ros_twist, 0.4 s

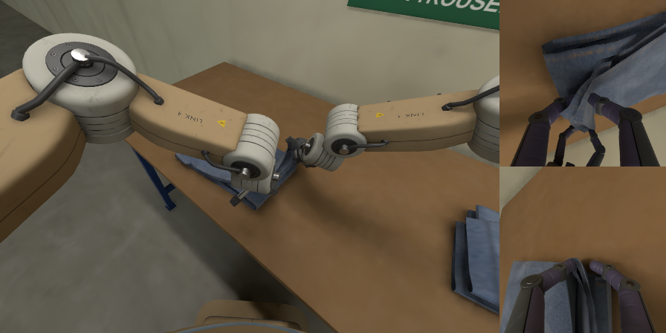R 580 -118 851, 70 7 -71, -51 -64 -57, 21, tips 0 -19 146, 0 18 147. L 458 -16 851, 55 -11 -83, 60 74 30, 10, tips 0 15 146, 0 -12 146. Base. Head 3 49. Camera 105 3 1319, 66 4 -75, 6 -100 0

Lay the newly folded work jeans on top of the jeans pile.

right_twist: {linear: {x: -0.019, y: -0.008, z: 0.004}, angular: {x: 0.00, y: 0.23, z: 0.13}}
right_gripper: {position: 0.033}
right_thumb: {thumb_x: 0.000, thumb_y: -0.009, thumb_z: 0.000}
right_index: {index_x: 0.000, index_y: 0.016, index_z: 0.000}
left_twist: {linear: {x: -0.015, y: -0.017, z: -0.006}, angular: {x: -0.03, y: -0.01, z: 0.01}}
left_gripper: {position: 0.033}
left_thumb: {thumb_x: 0.000, thumb_y: 0.018, thumb_z: 0.000}
left_index: {index_x: 0.000, index_y: -0.018, index_z: 0.001}
cmd_vel: {linear: {x: 0.000, y: 0.000}, angular: {z: 0.000}}
head: {pan: 0.00, tilt: 0.00}
